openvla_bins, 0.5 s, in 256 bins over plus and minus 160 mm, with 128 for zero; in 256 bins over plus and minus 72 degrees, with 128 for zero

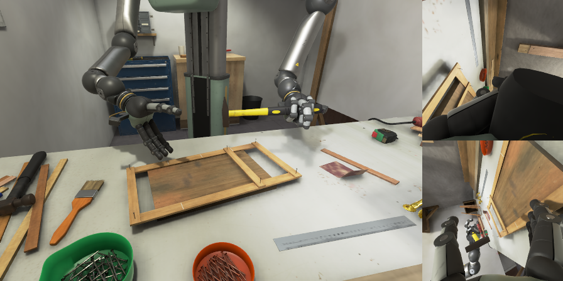R -115 -20 595, 79 57 -24, -34 73 60, 126, tips 0 -75 145, 23 74 147, 0 74 147, -23 74 147. L 252 -31 580, -9 63 -77, -1 -78 -63, 0, tips 0 8 134, 23 39 41, 0 18 67, -23 38 45. Camera 371, -1 -90 -44

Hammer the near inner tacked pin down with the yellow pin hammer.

128 128 128 128 128 128 255 128 128 128 128 128 128 128 128 128 128 128 128 130 129 129 130 130 123 0 128 128 128 128 128 128 128 128 128 128 125 128
